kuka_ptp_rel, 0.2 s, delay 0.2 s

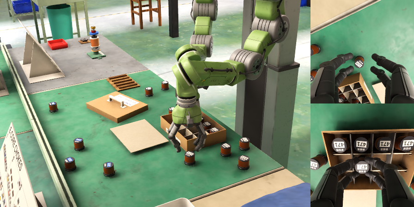R joints -49 -12 37 81 129 136 88, 323 83 58, 0 -1 -100, 0 100 -1, 11, tips 18 -14 145, 18 14 146, -18 14 145, -18 -14 145. L joints 17 -17 57 66 129 136 -91, 457 313 97, 0 0 -100, 92 -40 0, 44, tips 18 30 147, 18 -30 147, -18 -29 147, -18 29 147. Torso joints 774. Base. Camera 999 1290 779, -37 -83 -43, -90 43 -5

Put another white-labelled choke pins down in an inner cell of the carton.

R: PTP_REL {A1 0.13, A2 0.17, A3 -0.27, A4 -0.13, A5 0.27, A6 -0.40, A7 0.14}
R: GRIP(0.0)
L: GRIP(43.5)
